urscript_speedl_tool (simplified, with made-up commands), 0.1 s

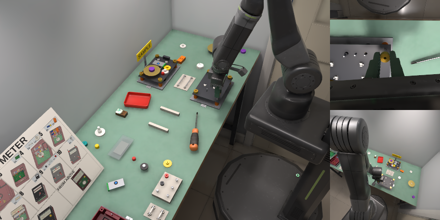R 180 869 896, 0 100 0, -39 0 -92, 17. Base. Camera 947, -4 73 68, 100 5 0

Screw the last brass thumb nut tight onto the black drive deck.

speedl(in_tool([0.008, 0.003, 0.052, 0.00, 0.00, 0.00]), a=5)
rq_move(255)
set_base([0.000, 0.000, 0.00])
